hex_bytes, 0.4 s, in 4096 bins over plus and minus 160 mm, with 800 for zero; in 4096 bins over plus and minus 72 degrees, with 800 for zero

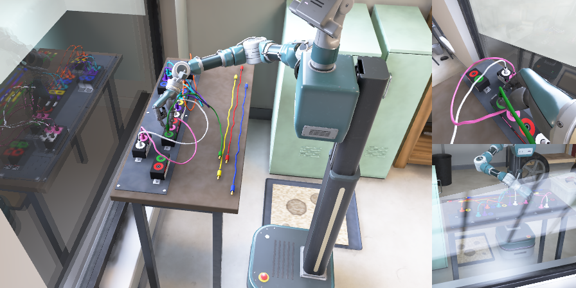R -187 1031 1199, 22 77 -60, -94 0 -35, 2, tips 14 35 125, 16 59 126, 7 45 63, -10 43 56, -22 42 51. Base. Camera 1120, 0 69 73, 100 0 0

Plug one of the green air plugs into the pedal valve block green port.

7D07E883E8237E881DFFF8078167F88037F47F4800800800800800800800800800800800800
